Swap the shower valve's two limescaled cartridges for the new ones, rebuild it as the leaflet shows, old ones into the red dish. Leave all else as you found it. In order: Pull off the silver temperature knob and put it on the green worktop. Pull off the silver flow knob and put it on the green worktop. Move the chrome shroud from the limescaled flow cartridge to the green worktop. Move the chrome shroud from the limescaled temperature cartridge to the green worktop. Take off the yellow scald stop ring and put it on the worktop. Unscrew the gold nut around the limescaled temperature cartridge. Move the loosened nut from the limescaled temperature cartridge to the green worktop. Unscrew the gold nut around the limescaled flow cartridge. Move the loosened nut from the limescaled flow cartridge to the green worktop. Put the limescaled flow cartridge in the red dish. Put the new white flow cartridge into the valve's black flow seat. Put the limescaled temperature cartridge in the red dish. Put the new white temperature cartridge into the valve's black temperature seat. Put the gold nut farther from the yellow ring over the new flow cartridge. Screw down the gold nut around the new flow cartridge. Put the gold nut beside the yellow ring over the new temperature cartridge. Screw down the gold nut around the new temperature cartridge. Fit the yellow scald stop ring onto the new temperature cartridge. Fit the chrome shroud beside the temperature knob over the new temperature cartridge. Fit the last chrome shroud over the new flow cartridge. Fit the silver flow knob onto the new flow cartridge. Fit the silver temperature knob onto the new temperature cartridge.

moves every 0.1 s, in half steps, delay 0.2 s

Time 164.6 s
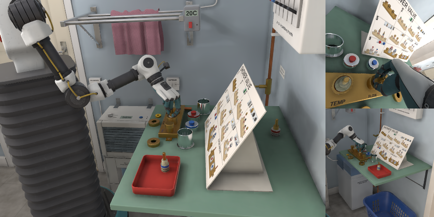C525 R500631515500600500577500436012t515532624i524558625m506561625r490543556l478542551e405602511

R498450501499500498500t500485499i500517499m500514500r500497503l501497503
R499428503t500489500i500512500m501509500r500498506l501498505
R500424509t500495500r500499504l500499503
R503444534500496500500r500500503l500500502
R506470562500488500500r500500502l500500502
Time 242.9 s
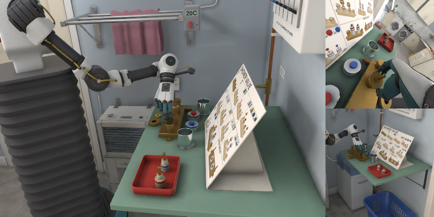C525 R497634515499600499481499402035t504522623i524575625m506570624r490543556l478542551e424591524

R512490501501498497500t502496500i500505500m500504500
R505466502502484499500t506490501i500510500m500510500r500499502l500499501
R501440502502468499500t510486501i500510500m501515500r500498506l501498505
R496422502502454499500t510488501i500506500m501512501r500498506l501499504
R494418505500442500500t507495501i500502500m500505501r500498504l501498504
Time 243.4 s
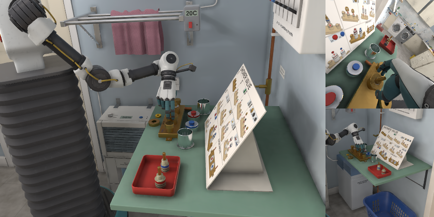C525 R500630515500600500488500401053t506514623i524583625m506579624r490542557l478541551e425591524

R487434515500426500500r500500504l500499504
R478458524500416500500m500499500
R470480530500410500500t501501500r500501503l500501503
R464490531499408498500r500500502l501500502
R457500530499408498500
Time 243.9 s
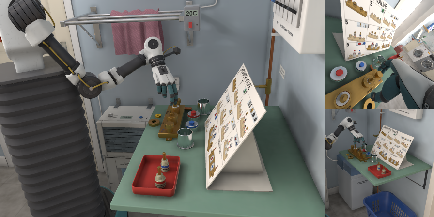C525 R497615518500600500546500411066t514506625i524587625m506587625r490541564l478539558e415597522

R454508525500410500500
R455518517500410500500
R459528511500408500500
R463536507500408500500
R469540504500408500500
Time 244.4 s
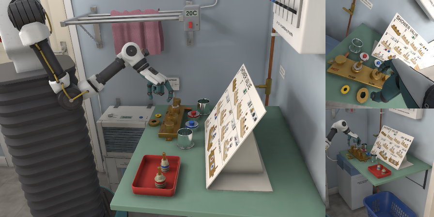C525 R487618524500600500596500470066t515506624i524587625m506587625r490540566l479539560e396605514

R475544503500410500500
R481546502501410502500
R487546502501410502500
R491546500501412502500
R496548500503422501500
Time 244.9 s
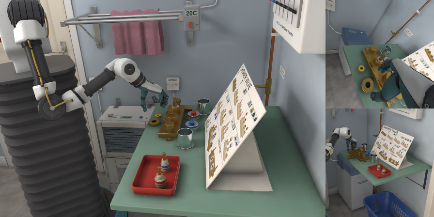C525 R480629525501600499587500549066t515506624i524587625m506587625r490540566l479539560e389603486

R499544498503436501500
R502528499501462502500
R502512499
hold
hold
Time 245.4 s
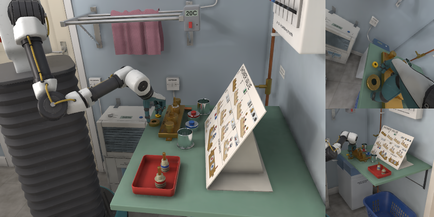C525 R480639525500600500550500586066t515506624i524587625m506587625r490540566l479539560e396596472

hold
hold
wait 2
R502498504
hold
hold
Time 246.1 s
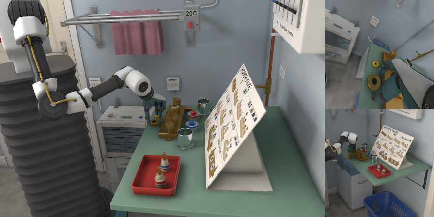C525 R479639524500600500550500586066t515506624i524587625m506587625r490540566l479539560e396596472

hold
R497512504t500505500i500495500m500495500
R495526504
R497530504t500505500i500495500m500495500
R499524503t500504500i500495500m500495500
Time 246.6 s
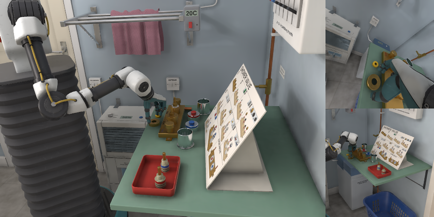C525 R480640525500600500550500586064t515507624i524586625m506586625r490540566l479539560e396597473

Rt500504500i500495500m500495500
R499504503t500504500i500495500m500495500
Rt500504500i500495500m500495500
R501498502500498500500t500499500i500495500m500495500
Rt500499500i499500500m500499500
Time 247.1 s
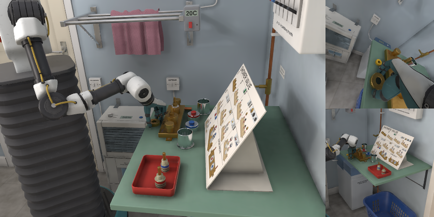C525 R479646525500600500550500586049t515514624i524578625m506578625r490540566l479539560e395598476

R498498501500500500500t500508499i500498499m500498499r500500499l500501499
R498498501t501518497i499495499m500495498r500500497l500500497
R498496501t502523496i499491499m500492498l501500497
R499486503t502520497i499490499m500491498r500500497l501500497
R499472503i499488498m500489497r500500497l501501497
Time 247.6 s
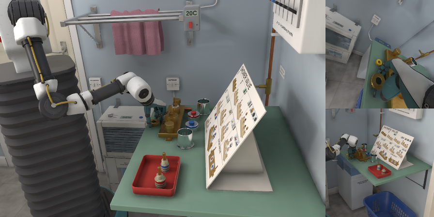C525 R479646525500600500550500587045t515516624i524575625m506576625r490540565l479539559e395598475

R499446503500496500500t501519497
R501422502500488500500t501520496r500500497l500500498
R507408505500474500500l500500498
R514408511500460500500r500501497l500500498
R527418518500454500500
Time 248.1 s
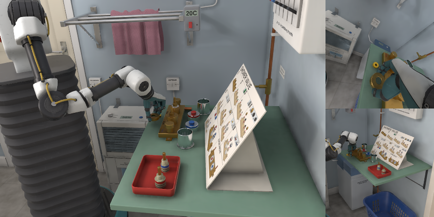C525 R479636525500600500547500588044t515516624i524575625m507575625r490540560l479540554e398596471

R542428526500452500500
R560442536500452500500m499490498r499501498l500501499
R570456544500450500500
R575476548500450500500
R574494546500452500500t502521496r500502499l500501499
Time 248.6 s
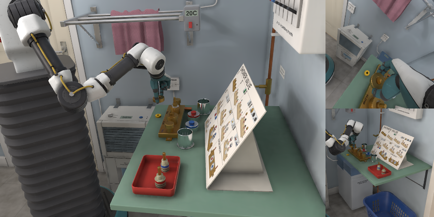C525 R488618529501600500511500599043t515516624i524575625m506575625r490541557l479540552e417590477

R553518536498462501500
R527542520500476500500
R507560505499490498500
R500562500
R497544499
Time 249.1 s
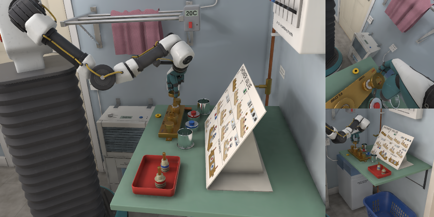C525 R504620539499600500475500597043t515516624i524575625m506575625r490543556l478542551e436583503

R498520501
hold
hold
hold
hold
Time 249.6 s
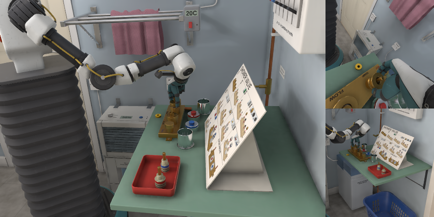C525 R504630539500600500474500597043t515516624i524575625m506575625r490543556l478542551e436583505

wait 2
R496494500
R494494501
hold
R496496500
hold
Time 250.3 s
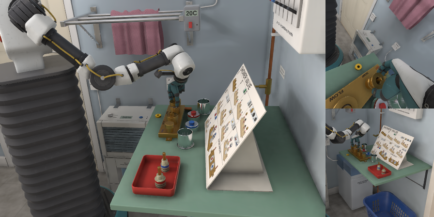C525 R504629539501600500474500597043t515516624i524575625m506575625r490543556l478542551e435584504

hold
R496498502
R495502503
R495510503
R495516503
R496516502
R497510499
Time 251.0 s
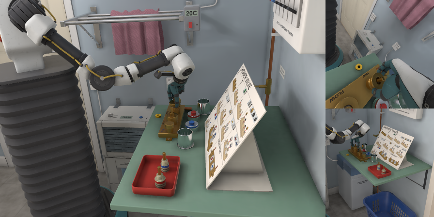C525 R503630539500600500474500597043t515516624i524575625m506575625r490543556l478542551e435584505

R497504499
hold
hold
R496498500500508500500
R497498499500516500500
R497498499500528500500
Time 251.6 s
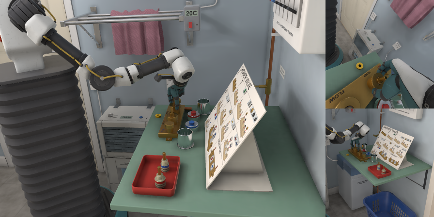C525 R503633539501600500474500597043t515516624i524574625m505575625r490543556l478542551e435584505

R497498499500540500500
R497498499498570501500
R497498499498598501500
R497498499500614500500
R497498499501618497500
